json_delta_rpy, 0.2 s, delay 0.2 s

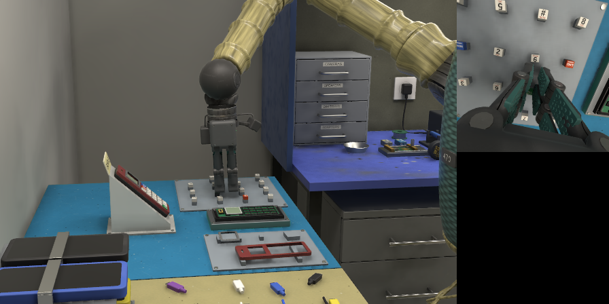R 611 -206 31, -6 1 -100, 10 100 0, 11. Camera 753 1124 440, -11 -96 -25, -99 11 0

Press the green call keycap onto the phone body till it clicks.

{"arm": {"position": {"x": 0.4, "y": 0.3, "z": 5.6}, "rotation": {"roll": 0.0, "pitch": 0.0, "yaw": -0.2}, "grip": 0.05}}
